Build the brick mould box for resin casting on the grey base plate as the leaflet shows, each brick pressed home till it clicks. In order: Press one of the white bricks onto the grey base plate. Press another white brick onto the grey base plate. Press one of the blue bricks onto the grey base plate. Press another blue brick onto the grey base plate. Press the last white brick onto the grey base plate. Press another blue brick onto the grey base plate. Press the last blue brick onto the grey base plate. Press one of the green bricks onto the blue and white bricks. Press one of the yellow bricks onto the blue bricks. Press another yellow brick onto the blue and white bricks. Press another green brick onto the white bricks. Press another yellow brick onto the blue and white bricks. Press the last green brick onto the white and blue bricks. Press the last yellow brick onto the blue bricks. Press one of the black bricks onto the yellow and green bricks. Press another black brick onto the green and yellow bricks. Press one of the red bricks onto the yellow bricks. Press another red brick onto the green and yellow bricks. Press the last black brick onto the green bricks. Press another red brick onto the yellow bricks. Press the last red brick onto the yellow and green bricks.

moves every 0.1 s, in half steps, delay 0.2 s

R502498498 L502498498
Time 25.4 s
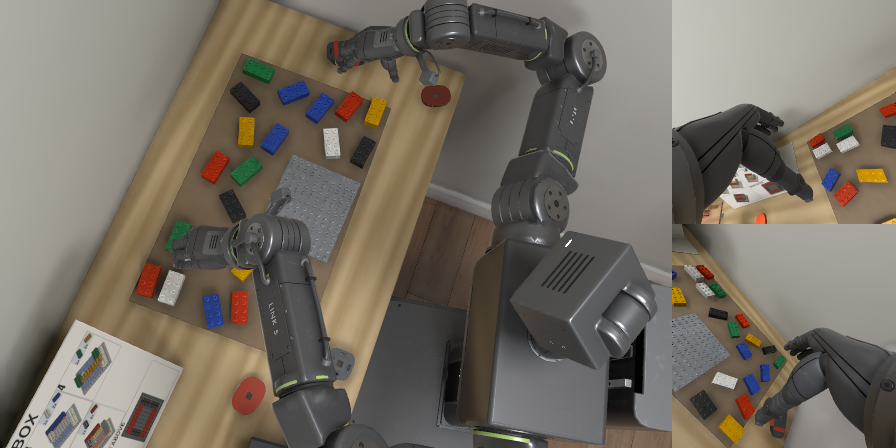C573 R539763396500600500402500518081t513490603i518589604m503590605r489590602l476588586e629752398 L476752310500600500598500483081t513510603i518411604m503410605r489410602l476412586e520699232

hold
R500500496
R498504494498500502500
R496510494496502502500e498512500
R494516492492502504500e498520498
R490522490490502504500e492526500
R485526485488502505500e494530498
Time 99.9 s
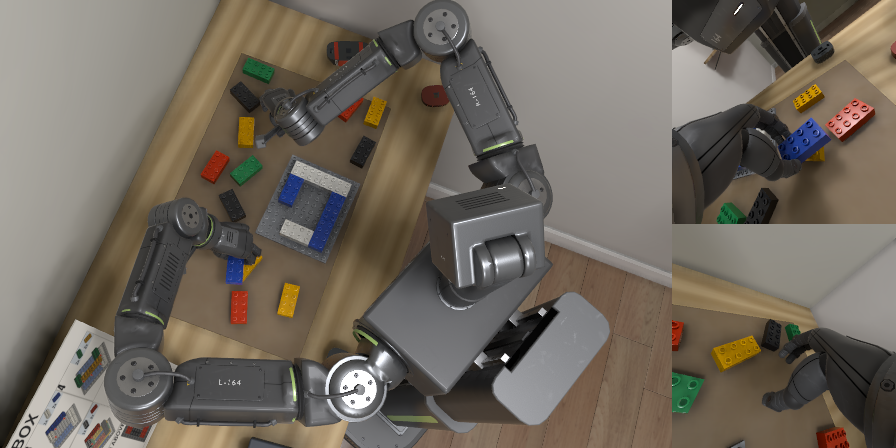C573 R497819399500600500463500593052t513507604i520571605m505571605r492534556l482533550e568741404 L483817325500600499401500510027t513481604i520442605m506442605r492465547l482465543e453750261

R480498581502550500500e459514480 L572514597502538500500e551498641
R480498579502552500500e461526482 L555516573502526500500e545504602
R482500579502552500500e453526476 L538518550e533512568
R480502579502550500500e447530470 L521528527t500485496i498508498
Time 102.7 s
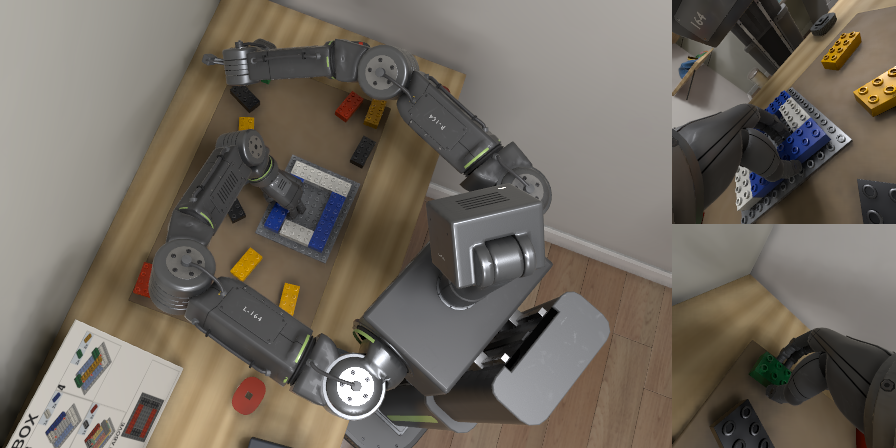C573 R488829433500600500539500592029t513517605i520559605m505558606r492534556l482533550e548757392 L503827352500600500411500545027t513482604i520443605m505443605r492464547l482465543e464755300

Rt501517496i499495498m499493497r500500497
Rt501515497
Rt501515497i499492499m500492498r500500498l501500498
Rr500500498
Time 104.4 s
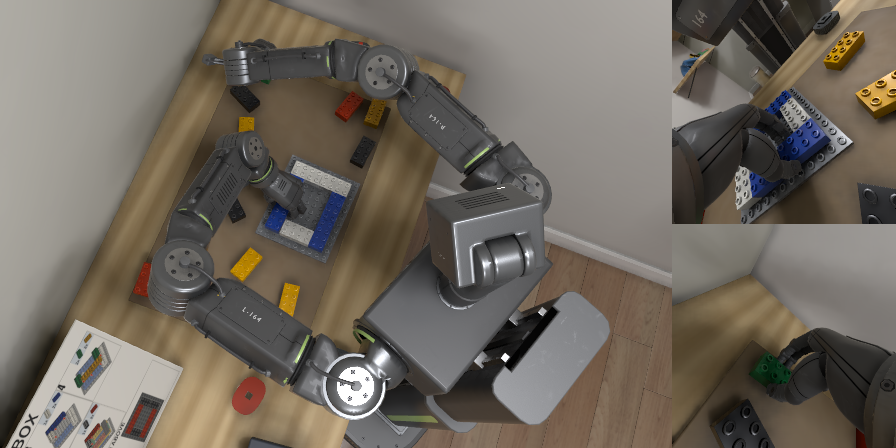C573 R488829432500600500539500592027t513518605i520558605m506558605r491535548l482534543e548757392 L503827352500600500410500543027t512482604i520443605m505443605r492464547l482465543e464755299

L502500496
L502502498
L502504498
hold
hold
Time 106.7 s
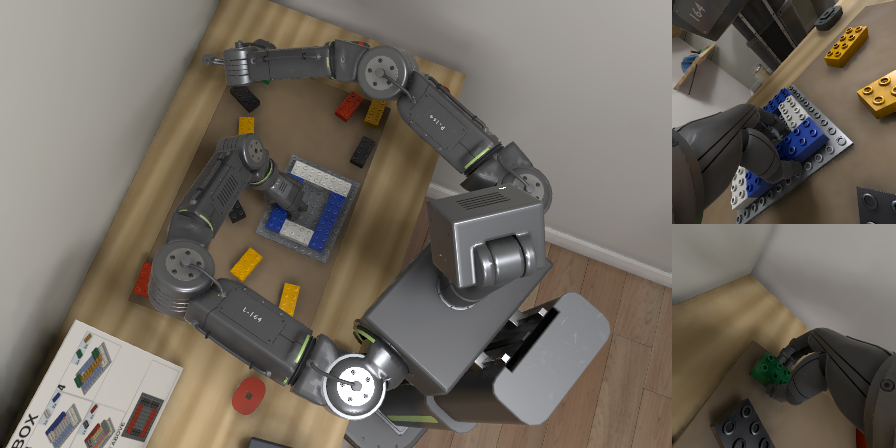C573 R488829433500600500539500592027t513518604i520558605m505557605r491535547l482535543e548757392 L503829351500600500409500541029t513484604i521443605m499443604r491464547l482465543e464756299

L491456486500498500500t500504500i500493500m501492500r500501504l500500501e493472486
L483472477500496500500t500502500i499495500m503492501r500501503l500502505
L483488479i499496500m505495501r500502505l500501503
Lt500499500r500500503
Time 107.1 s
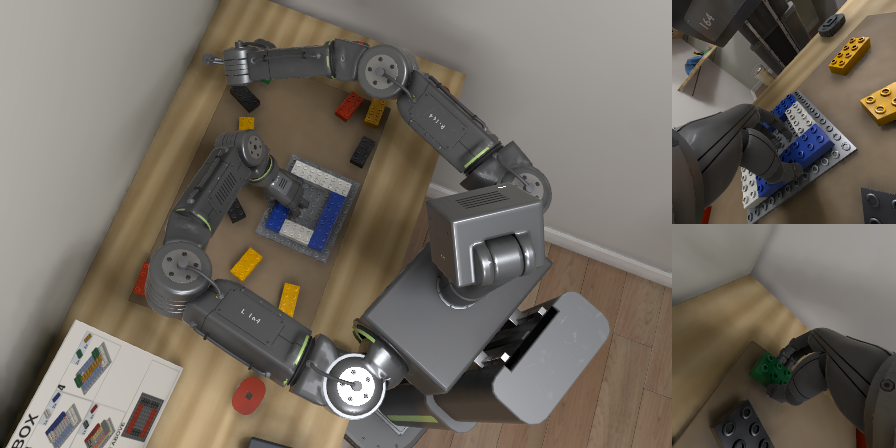C573 R488829433500600500539500592027t513518604i520557605m505557605r491535547l482535543e548757392 L503823351500600500409500541034t512486604i521440605m499440604r491464548l482465543e463753297

L496498494m503501500r500499503l501501502
Lt500499500m502500500r500500502l501501503
hold
Lm501500500
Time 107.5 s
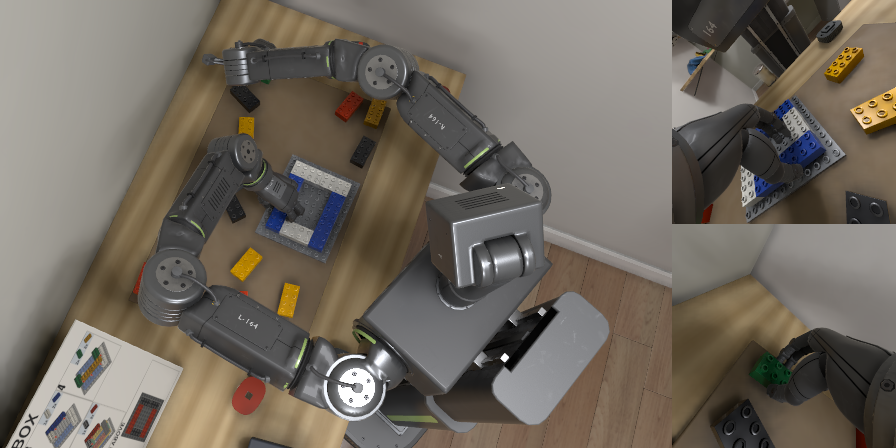C573 R488829433500600500539500592027t513518604i520557605m505557605r491535547l482535543e548757393 L501822349500600501408500539039t512487604i520436605m504435605r491465553l482467547e461751294

Lt504498500i500496500m501499500
Lt524487499i501482499m500489502r500501504l500500501
Lt541468489i502465493m500467500r499494529l500501511
Lt541451474i502455482m499450490r495460546l494482534
Lt519444463i501462478m498451480r494422530l485446532
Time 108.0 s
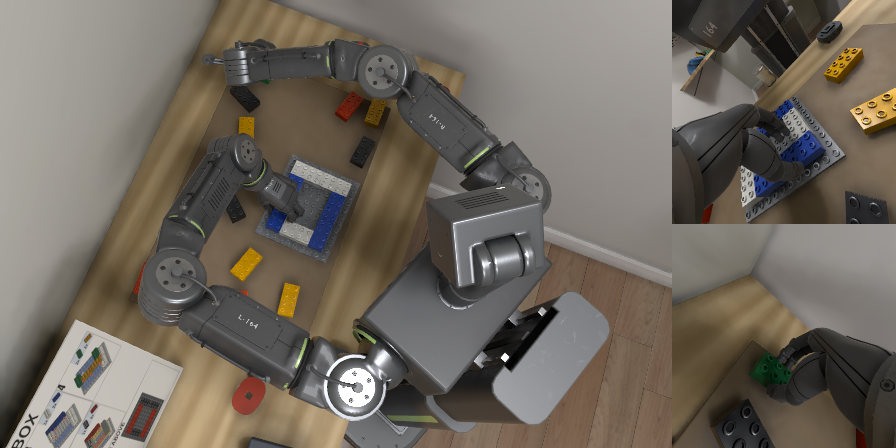C573 R488829433500600500539500592027t513518604i520557605m505557605r491535547l482535543e548757392 L501821349500600500408500539040t519484605i520430605m505433606r491466555l482468550e461751294

Lt496453466i500480486m498468481r495422502l482434513
Li500493493r498451484l488447490
Lt495491493i499502502m500497497l496480490
Rt502516497m500493498r500501500 Lt496504505i494519515m500517511r500503502l500494495
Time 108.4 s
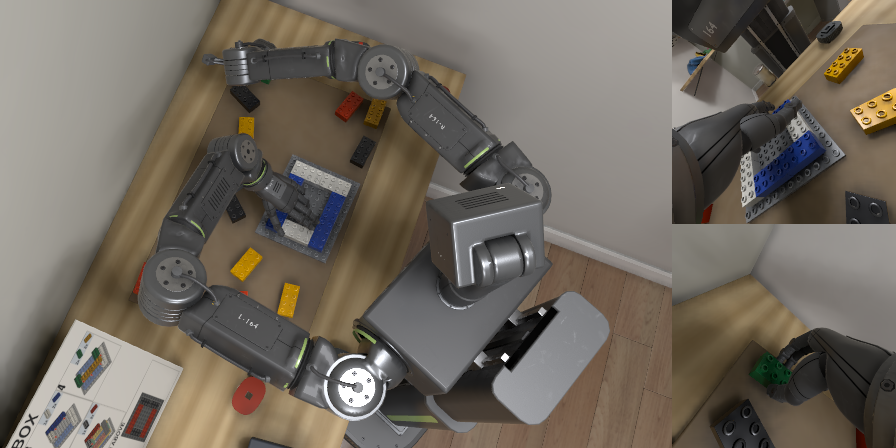C573 R488829433500600500539500592027t513518604i520557605m505557605r491535547l482535543e548757392 L501822349500600500408500539033t559425570i522383585m504377591r486399597l469423587e461751294

Lt494518511i491545522m500561515r502541515l502513507
Lt484529510i494564516m501584488r505575497l509548508
Lt474537502i498557505m502569464r506572469l514564484
Lt476532495m502533464r504543458l512550467
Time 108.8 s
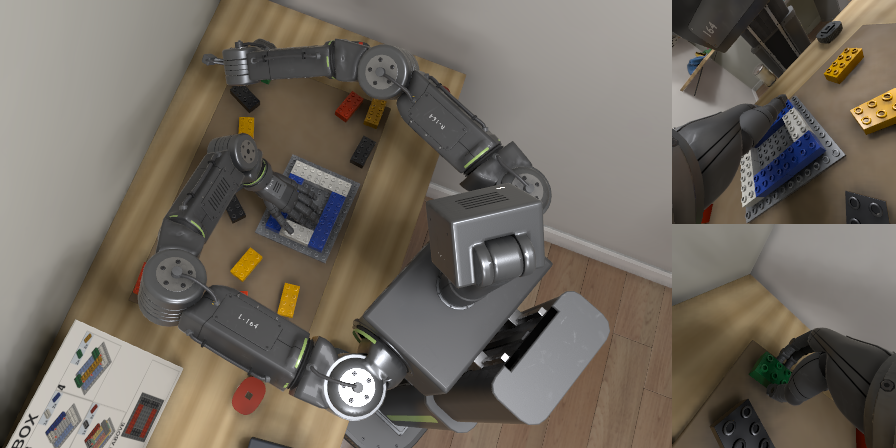C573 R488829433500600500539500592027t513518605i521558605m505558605r492536547l482535543e548757392 L501822349500600500408500539009t549420569i516402600m503395601r486394594l466403578e461751294

Lt483520496l508520469
Lt491510496i500503499m500502494l503503487
Lt496503498i500503499m500500496r500500495l501500495
L502506498t499501499
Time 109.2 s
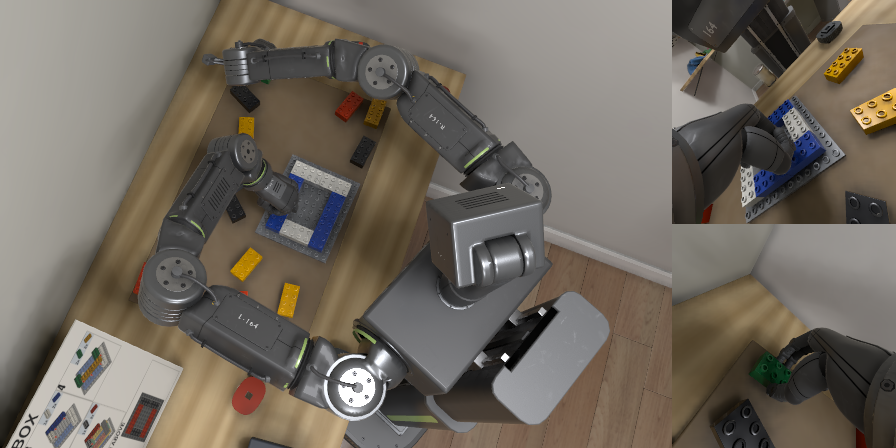C573 R488829432500600500539500592027t513518605i521558605m505558605r492536547l482535543e548757392 L501822349500600500408500539000t523459571i514457605m505463567r491466561l480468556e461751294

L502516496t499501499i500501500
L502526496m500500499r500500499
L500530498l500500499
L500528498t499500499
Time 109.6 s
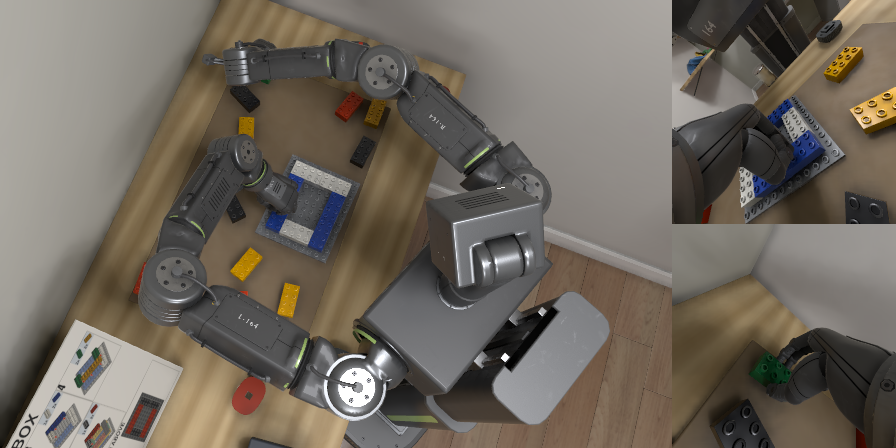C573 R488829433500600500539500592027t513518605i521558605m505558605r492536547l482535543e548757392 L501823348500600500408500539000t519463570i514460605m505463563r492466556l481468551e461752294

L500528500500500502500
L498528500
hold
L494514502i499495502
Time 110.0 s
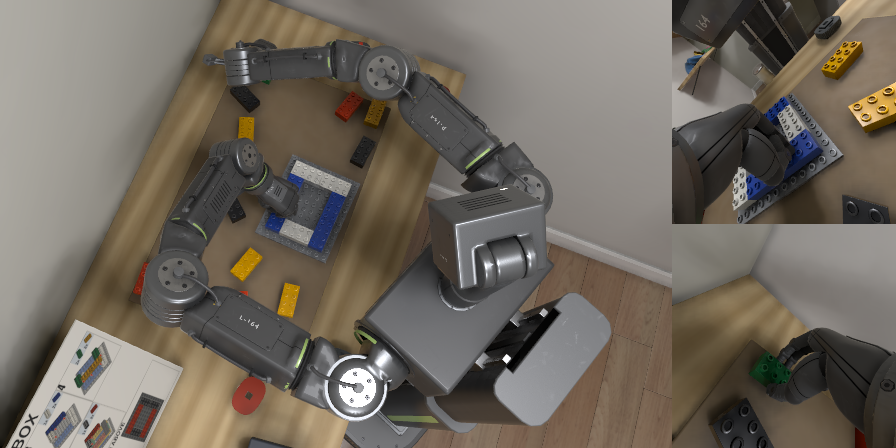C573 R488829432500600500539500592027t513518605i521558605m505558605r492536547l482535543e548757392 L501825348500600500408500539000t518463568i515463604m505464563r492466556l481468550e462754295

L494498502
L494486502i499494502e500486498
L498476500i499494502
L502472498i500497501
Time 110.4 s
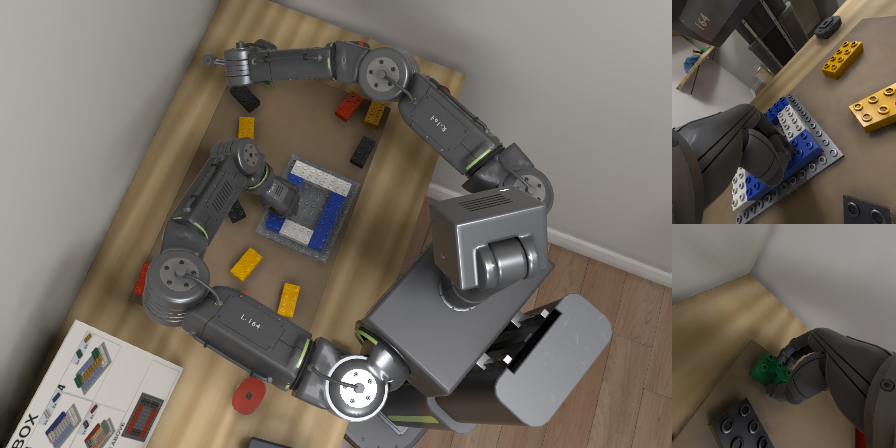C573 R488829432500600500539500592027t513518605i521558605m505558605r492536547l482535543e547758392 L501825348500600500408500539000t518463568i515462604m505464563r492466556l481468550e462754295

Li500501500
L502488498
hold
hold
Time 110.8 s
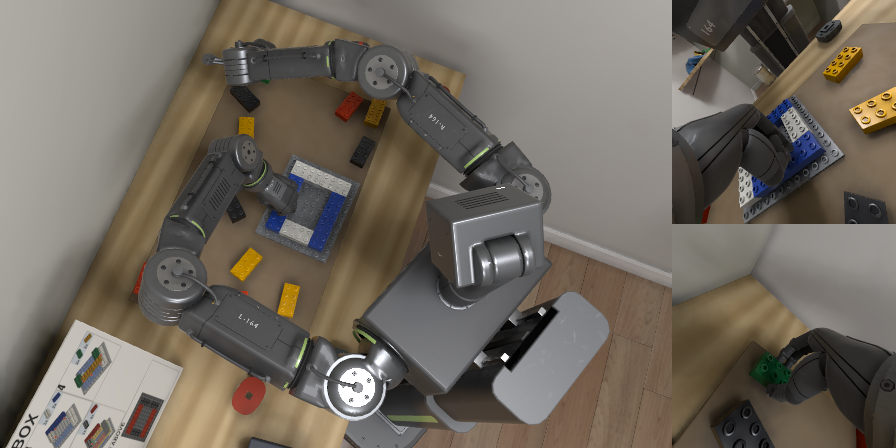C573 R488829433500600500539500592027t513518605i521558605m505558605r492536547l482535543e548757393 L501822348500600500408500539000t518463568i514458605m505464563r492466556l481468550e461751294

hold
hold
Lt500500506i499493502m500500503
Lt498507524i500477504m499496519
Lt496527535i501462502m499477536l501500500
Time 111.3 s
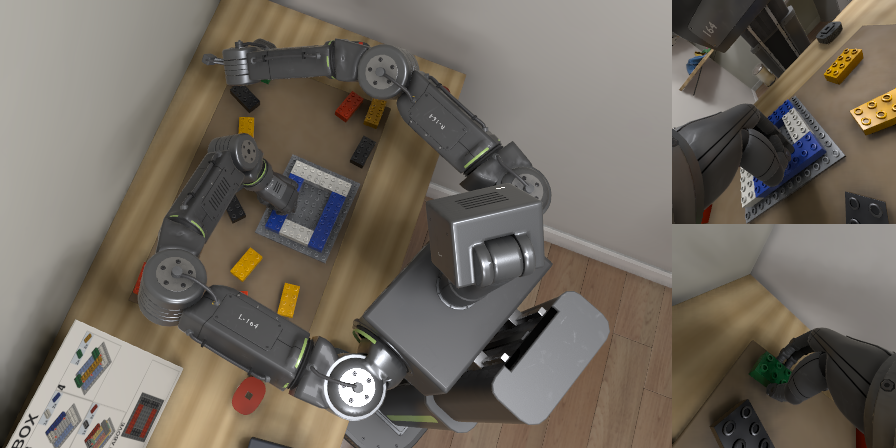C573 R488829433500600500539500592027t513518605i521558605m505558605r492536547l482535543e548757393 L501821348500600500408500539000t518463568i514459605m505464563r492466556l481468550e461751294

Lt496543529i504464499m500456538
Lt497539513i505473496m501453523
Lt499525501i504485497m501470507
Lt499511498i503492498m501484500
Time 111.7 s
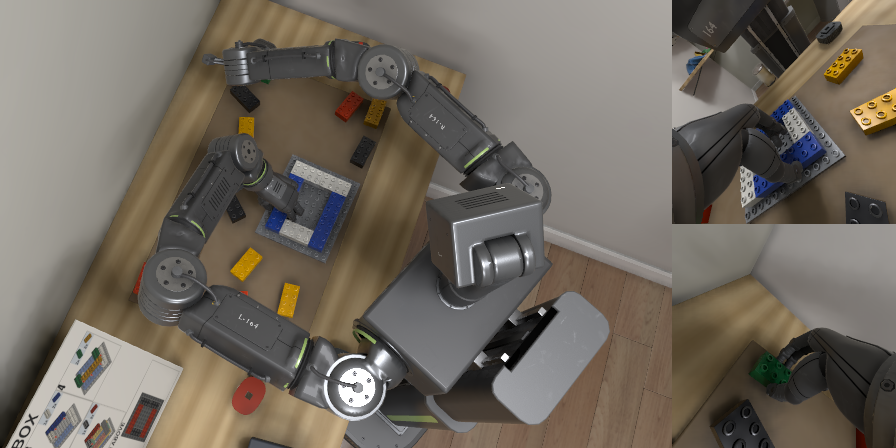C573 R488829433500600500539500592027t513518605i521558605m505558605r492536547l482535543e548757393 L501821348500600500408500539053t514493605i516422607m504435603r492466556l482468550e461751294

hold
hold
R502490498 L500496498t500498501i500505501m500503500
R502480498 L498490492500502500500t500492501i500511501m500510500
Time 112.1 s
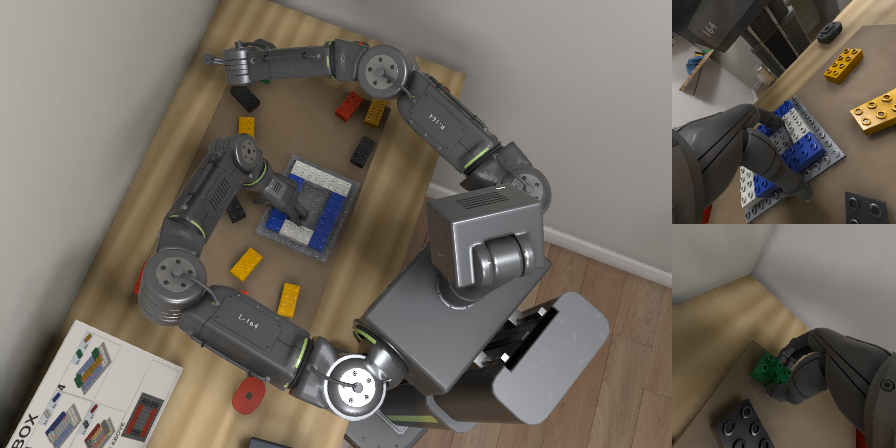C573 R488829433500600500539500592027t513518605i521558605m505558605r492536547l482535543e548757393 L501821348500600500408500539081t512510603i520411604m505411605r492466556l482468550e461751294

R502462498 L480486461500510500500t500489501i500513501m500512500
R502450498500498500500 L459488426500520500500t500489501i500511500m500512500e478476449
R504444492500486500500 L441492395500528500500i500504500m500506500e473466429
R507450484500472500500 L433498383500532500500t500496499i500504500m500505500e477458425
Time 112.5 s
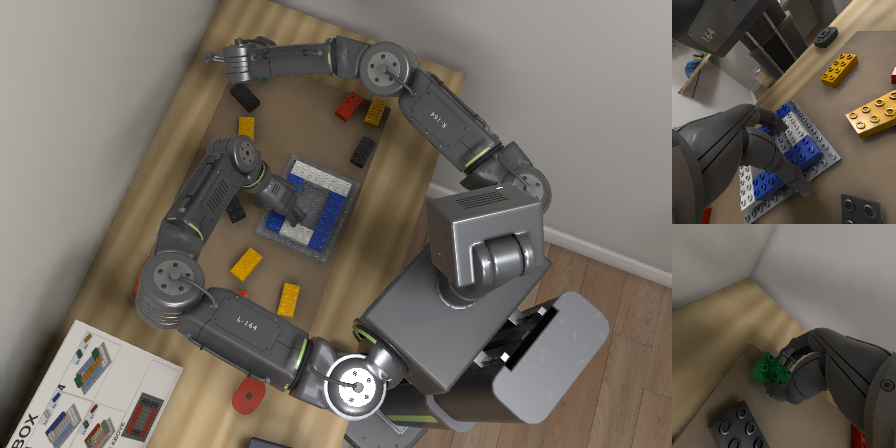C573 R488826433500600500539500592027t513518605i521558605m505558605r492536547l482535543e548755393 L499820345500600500409500542068t512503604i520423606m505421605r492466556l482468550e461750293

R511458472500462500500e537444522 L439514389500530500500t500496498m500504500e483468433
R514466461500454500500 L448526407498526500500t500501500e487486445
R516476453498452500500 L467524440498518500500t501483499i499511499m500511498r500500498l500499499e492498468
R518486449498450500500 L483514469t500499500i500499500m500501500r500500499l500499500
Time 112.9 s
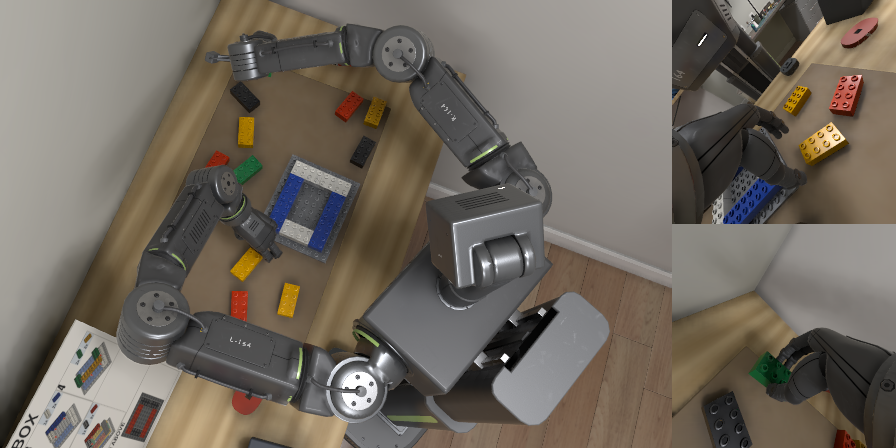C573 R488818430500600501524499597027t513518605i521558605m505558605r492536547l482535543e553747396 L489821327500600501418500557054t513495605i520428606m505428605r492466556l482468550e457744280

R519492447498450500500 Lt501484498i500506500m500507499r500500499l501500499
R519496447500450500500 Lt500505500i501495500m500495501r500500501l501500501
R519498445500450500500
R519498445498450498500 Ll500500501
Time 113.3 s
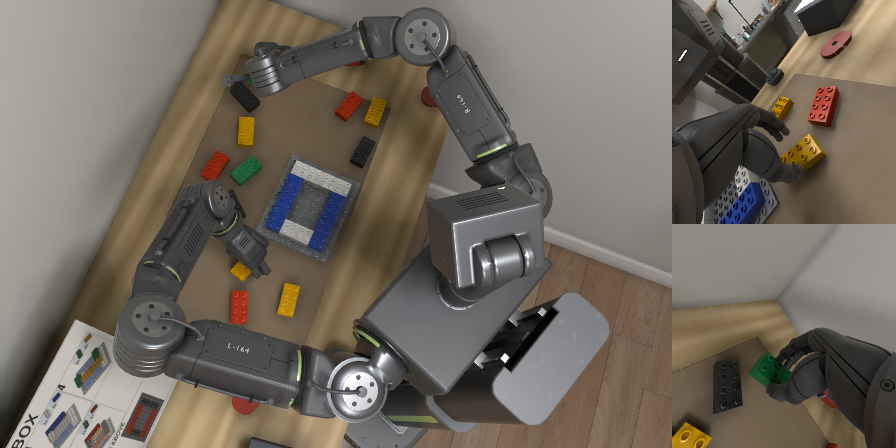C573 R491815422500600500495499600027t513518605i521558605m505558605r492536547l482535543e561739400 L485823322500600500421500562039t513485604i520433606m505434605r492466555l482467549e456744276

R519500443498450498500e541498520
R519498445498452500500e543506522
R519498445500452500500e543512522
R517498445500450500500e541520522
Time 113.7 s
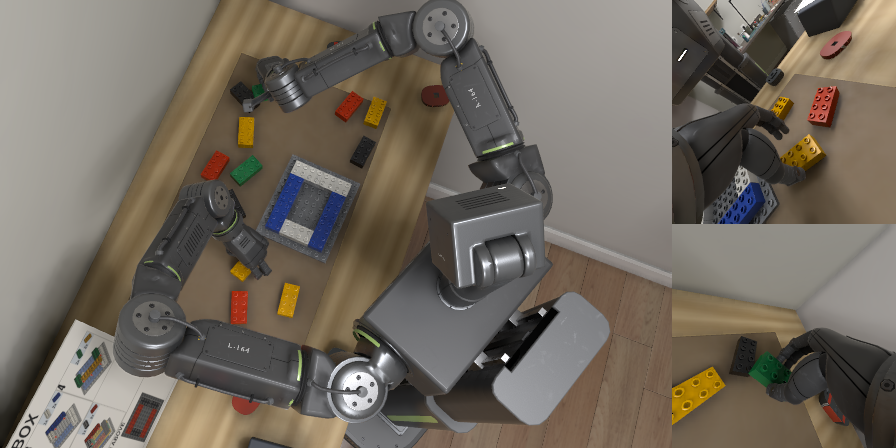C573 R494815412500600500466500594027t513518605i521558605m505558605r492536547l482535543e568736403 L485823322500600500421500562050t513492605i520429605m505429605r492466556l482467550e456744276

R517500445500450500500
R517500447498450500500
R519500445498450500500
R519498445498450500500
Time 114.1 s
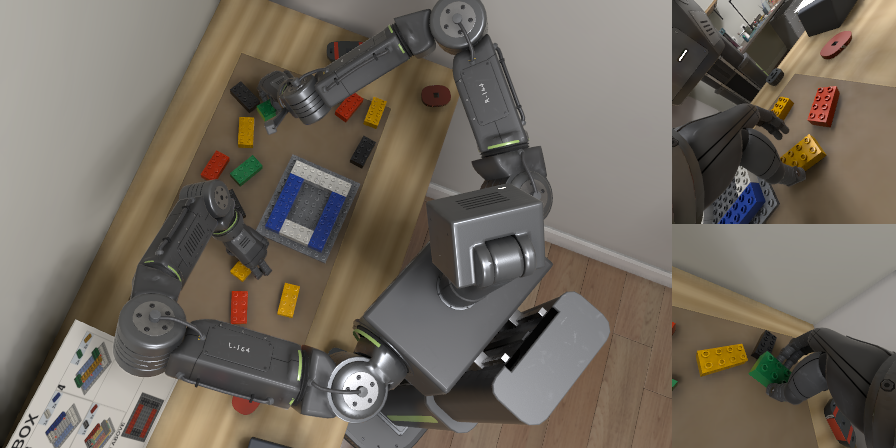C573 R497815403500600501441499581027t513518605i521558605m505558605r492536547l482535543e575738406 L485823322500600500421500562050t513492605i520429605m505429605r492466556l482467550e456744276

R519498445498450500500
R517498445500450500500
R519500445500450500500e520494503
R519500445500450500500e518492503
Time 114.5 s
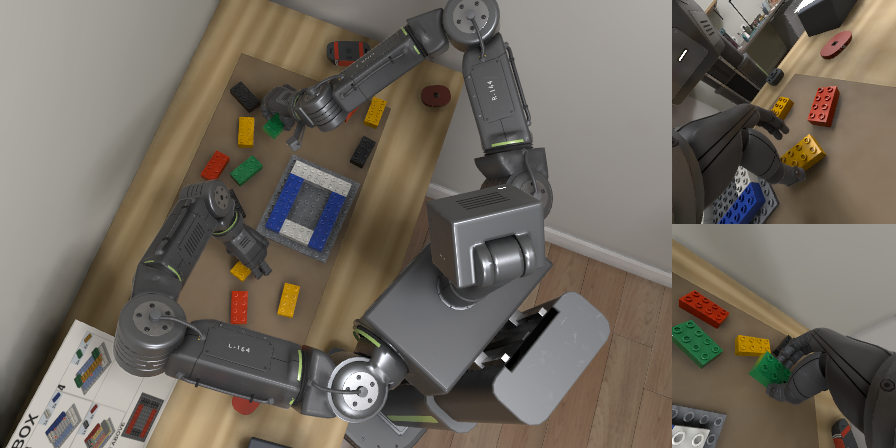C573 R500815394500600500420500560027t513518605i521558605m505558605r492536547l482535543e580738408 L486823322500600500421500562050t513492605i520429605m505429605r492466556l482467550e456744276

R519498445498450500500e522498505
R519498445498450500500e524516509
R517500445498450500500e518514507
R516500449500454500500
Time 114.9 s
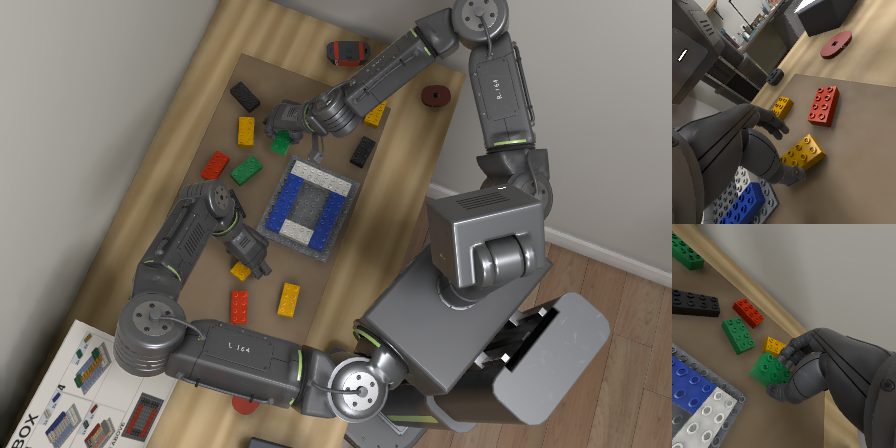C573 R502815385500600501406500535027t513518605i521558605m505558605r492536547l482535543e584738409 L485823322500600500421500562050t513492605i520429605m505429605r492466556l482467550e456744276

R512498463500468500500
R507498480500482500500
hold
hold
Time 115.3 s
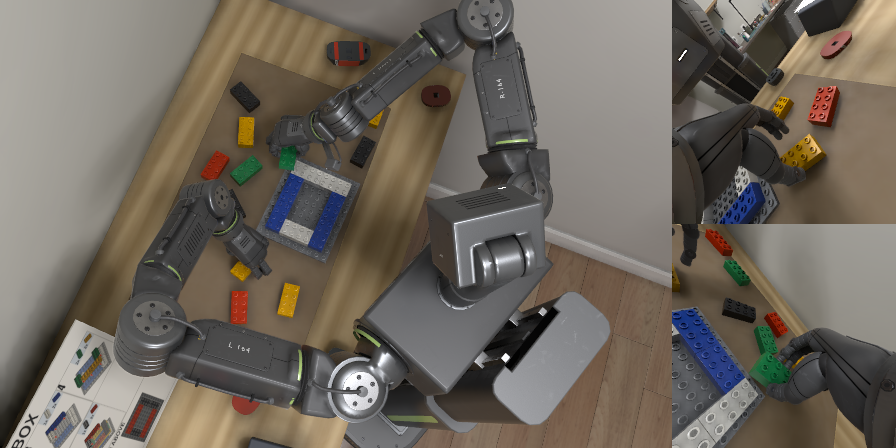C573 R505815378500600501401500511027t513518605i521558605m505558605r492536547l482535543e587739410 L486823322500600500421500562050t513492605i520429605m505429605r492466556l482467550e456744276

hold
R507498480498484500500
R512498463500468500500
R516498449500456500500
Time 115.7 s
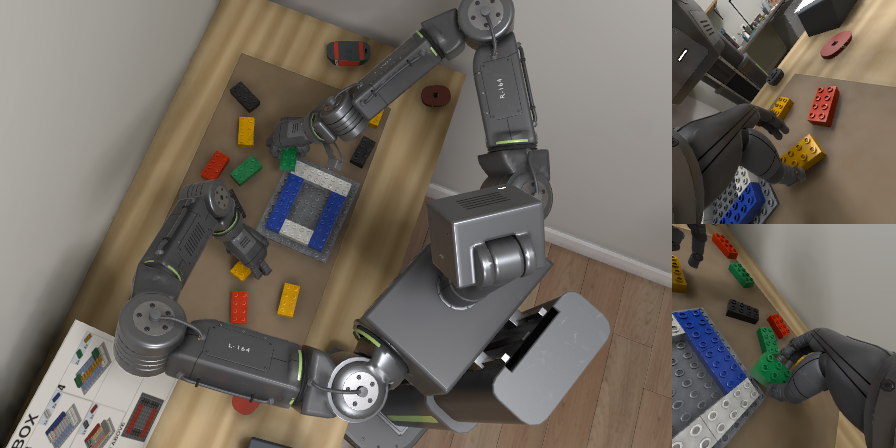C573 R505815377500600501400500509027t513518605i521558605m505558605r492536547l482535543e587739410 L485823322500600500421500562050t513492605i520429605m505429605r492466556l482467550e456744276

R517500445500452500500e498500500
R517500445500450500500e496500500
R517500445498450500500e492506500
R519500445498450500500e492502500
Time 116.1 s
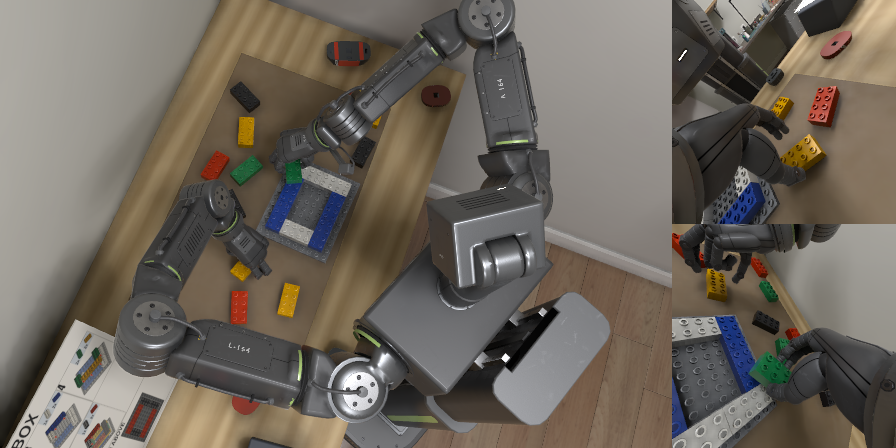C573 R507815369500600501401500485027t513518605i521558605m505558605r492536547l482535543e587738410 L486823322500600500421500562050t513492605i520429605m505429605r492466556l482467550e456744276

R519498445498450500500
R517498445500450502500e482494495
R517498445500450502500e484506499
R517500445500450500500e482514501
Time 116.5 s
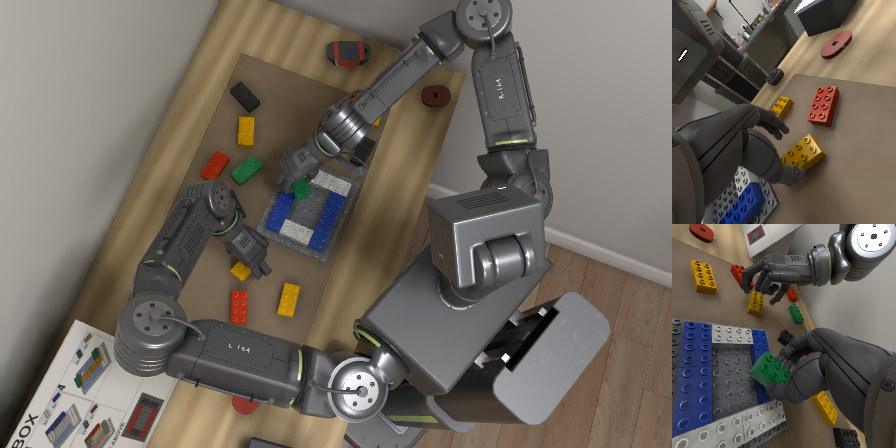C573 R510815360500600500410500457027t513518605i521558605m505558605r492536547l482535543e586738409 L486823322500600500421500562050t513492605i520429605m505429605r492466556l482467550e456744276

R519500445498450500500e476514497
R517500445498450500500e470514495
R517500443498450500500e470522497
R517502443500450500500e470528499
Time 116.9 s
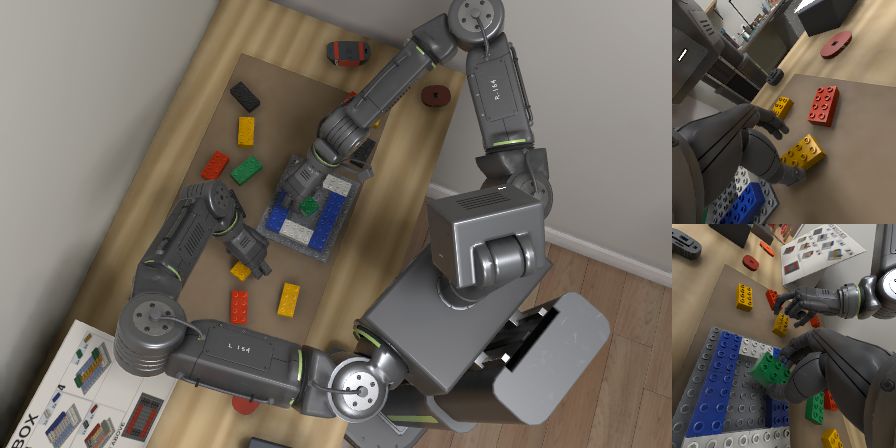C573 R513815352500600500426500433027t513518605i521558605m505558605r492536547l482535543e583739409 L485823322500600500421500562050t513492605i520429605m505429605r492466556l482467550e456744276

R519504445500450500500e470532499
R516506453500454500500e472532499
R514510459500460500500e468530495
R512512463500474500500e470520493
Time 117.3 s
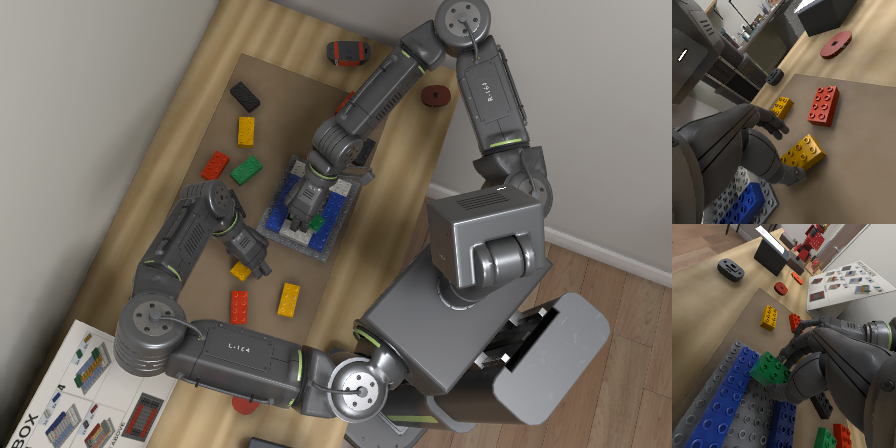C573 R515816342500600500448500414027t513518605i521558605m505558605r492536547l482535543e578742408 L485823322500600500421500562050t513492605i520429605m505429605r492466556l482467550e456744276

R512516465e472510491
R511522474e482508495
R507526484e484510495
R504524494
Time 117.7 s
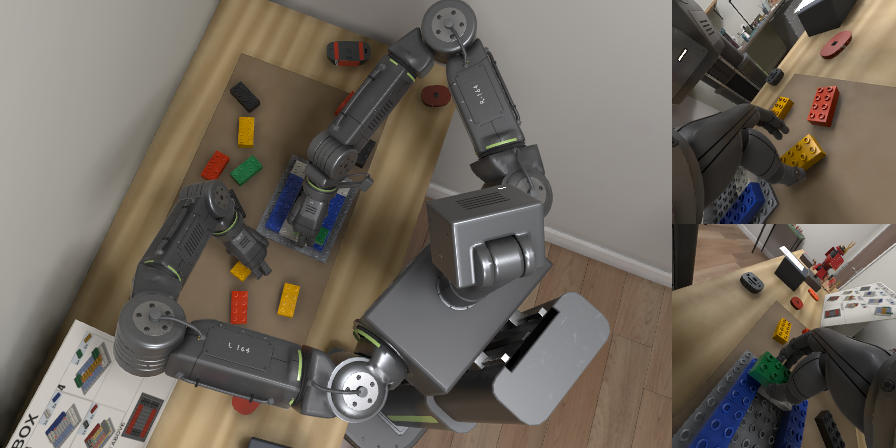C573 R517818336500600500461500408027t513518605i521558605m505558605r492536547l482535543e573745407 L485823322500600500421500562050t513492605i520429605m505429605r492466556l482467550e456744276

R502518498
hold
R502504498
hold
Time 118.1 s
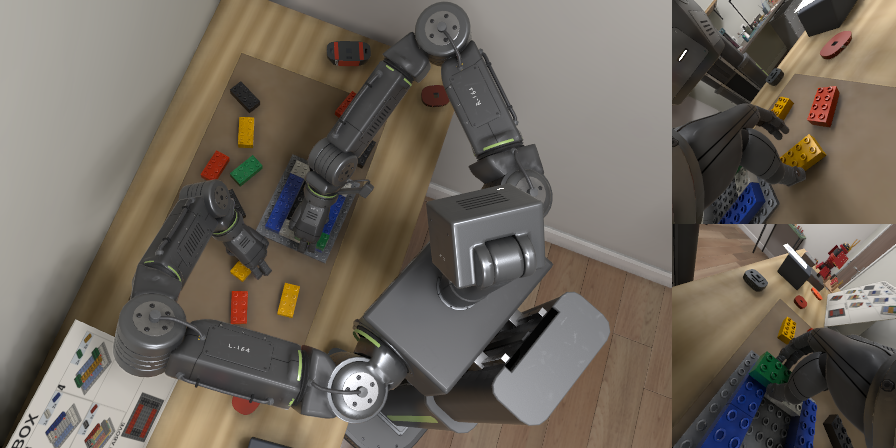C573 R518822335500600500461500408027t513518605i521558605m505558605r492536547l482535543e570747406 L485823322500600500421500562050t513492605i520429605m505429605r492466556l482467550e456744276

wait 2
R500500502 L500516500t500496500i500505500m500505500
R498498504 L500532500
R498500504 L500536500i500505500m500505500
R498502504 L502526500t500496500i500505500m500505500
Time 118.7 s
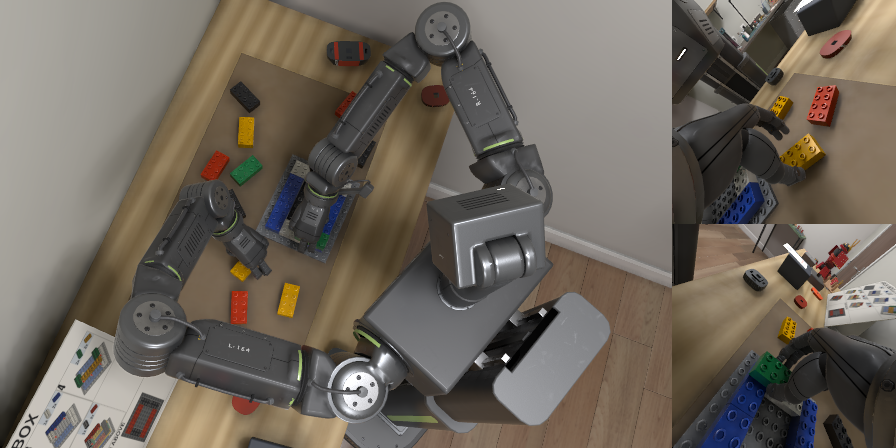C573 R518822335500600500461500408027t513518605i521558605m505558605r492536547l482535543e570747406 L485825322500600500421500562047t513490605i520431605m505431605r492466556l482467550e456744276

R500504500 L502514500t500496500i500505500m500505500
Lt500496500i500505500m500505500
Lt499495500i500505500m500505500
Lt499495500i500505500m500506500
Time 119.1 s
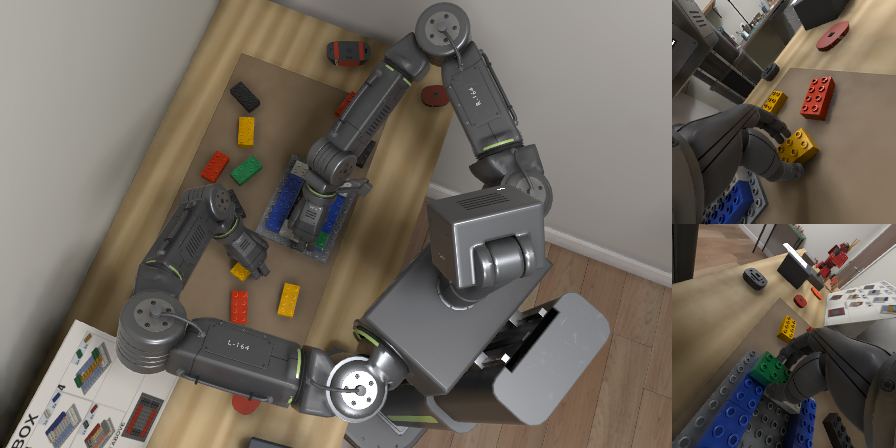C573 R517822336500600500461500408027t514518605i521558605m505558605r492536547l482535543e571747407 L485829322500600500421500562036t513486605i520437605m505438605r492466556l482467550e455747277

Lt500495500i500505500m500506500
Lt500498500i500501500m500501500
Lt501492498i499503499m500503498r500500499l500500499
Lt501486497i499505499m500505498r500500498l500500498
Lt501483495i499507498m500508497r500500497l501500498
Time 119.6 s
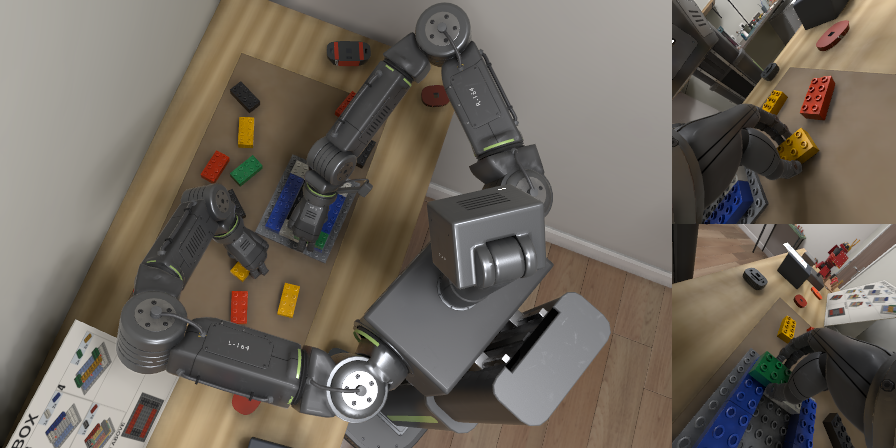C573 R517822336500600500461500408027t514518605i521558605m505558605r492536547l482535543e571747407 L485829322500600500421500562029t513483605i520442606m505442606r492466556l482467550e455748278

Lt501484496l501500498
Lt501484496i499509498m499509497r500500498l501499498
Lr500500498
R502506500t502527491i498488497m499487495 Lr500500498l500500498
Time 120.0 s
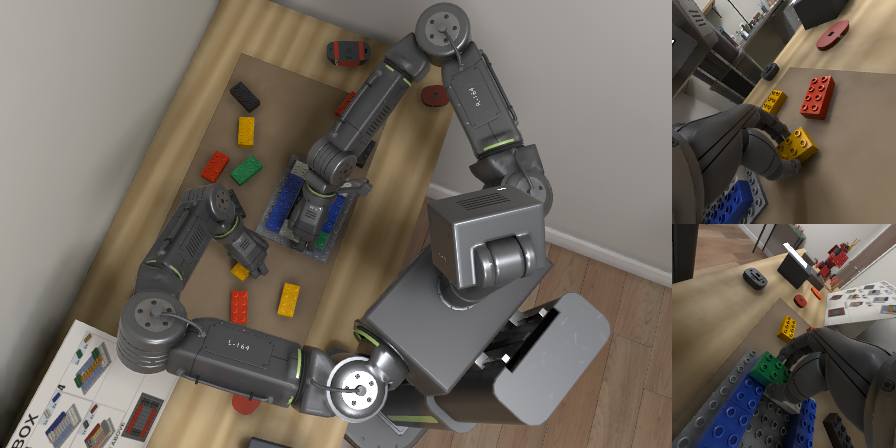C573 R517822336500600500461500408027t514518605i521558605m505558605r492536547l482535543e571747407 L485829322500600500421500562027t513481604i520442605m506442605r492466553l482467548e455748278

R502510500t504540481i497481494m499480491r500500501
R502516500t505543477i497479492m499478489 Lr500500498l500500498
R500522500t505544476i497477491m499477489r500500499
R500524498r500500499
